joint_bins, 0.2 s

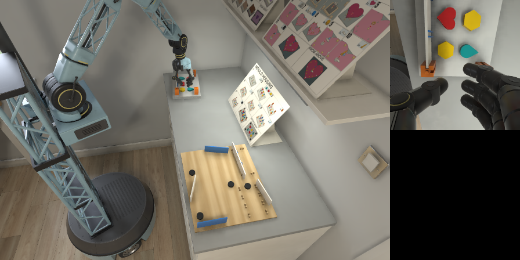R joints -5 38 6 106 -14 32 52, 726 101 122, 10 -4 -99, 86 -50 11, 21, tips 0 -24 176, 30 22 178, 0 21 178, -30 22 178. Torso joints 599. Camera 50 -967 966, 41 57 -71, 82 -57 1

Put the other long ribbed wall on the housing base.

149 125 133 135 125 124 111 36 128 128 128 128 128 128 128 128 128 128 128 128 127
